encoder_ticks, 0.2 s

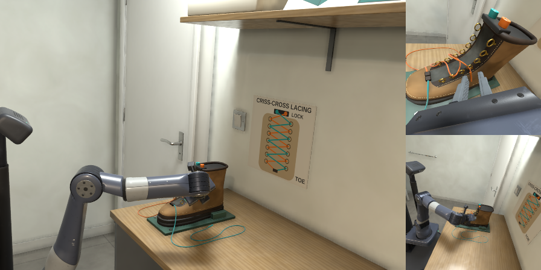R joints 29 23 61 59 87 -120, 566 -63 119, 51 70 -51, 82 -20 54, 24. Torso joints 172. Base. Camera -205 -1167 642, 56 80 -21, 83 -56 6
2379,2305,2741,2718,3042,687,24,172,0,0,2048

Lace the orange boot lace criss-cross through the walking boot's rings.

2378,2320,2736,2741,3059,696,0,172,0,0,2048
